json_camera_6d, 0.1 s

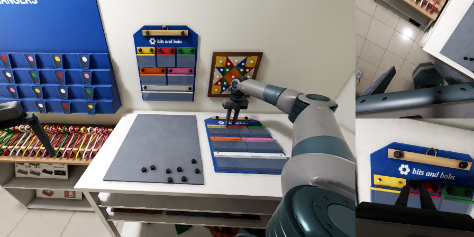R 327 34 890, 0 84 55, 100 2 -3, 28. L -447 122 406, 0 84 54, 82 -31 48, 128. Base. Head -35 33. Camera 1343, 0 -84 -55
{"right": {"position": [0.327, 0.034, 0.890], "rotation": [0.035, -0.545, 0.838, 0.999, 0.021, -0.028], "gripper": 0.028}, "left": {"position": [-0.447, 0.122, 0.406], "rotation": [-0.575, -0.446, 0.686, 0.818, -0.313, 0.483], "gripper": 0.128}, "base": [0.000, 0.000, 0.000], "head": [-0.611, 0.575]}

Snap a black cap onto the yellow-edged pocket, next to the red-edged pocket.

{"right": {"position": [0.317, 0.018, 0.868], "rotation": [0.035, -0.546, 0.837, 0.999, 0.021, -0.029], "gripper": 0.028}, "left": {"position": [-0.447, 0.122, 0.406], "rotation": [-0.575, -0.445, 0.686, 0.818, -0.313, 0.482], "gripper": 0.128}, "base": [0.000, 0.000, 0.000], "head": [-0.609, 0.576]}
